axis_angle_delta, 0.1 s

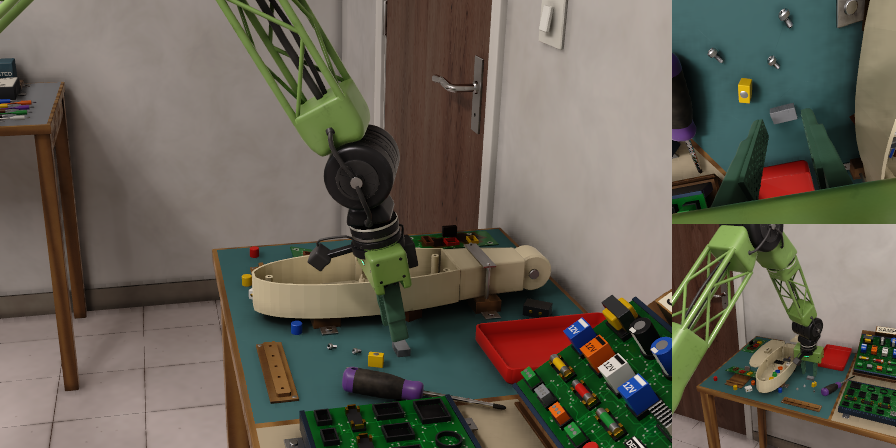R 875 -175 832, 20 0 -98, -1 100 0, 37. Base. Camera 583 -1248 1414, 18 92 -36, 98 -19 0

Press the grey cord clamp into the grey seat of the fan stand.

position: 0.2 -0.2 -0.4; rotation: -0.33 -0.79 -0.51 0.3
base: 0.0 0.0 0.0
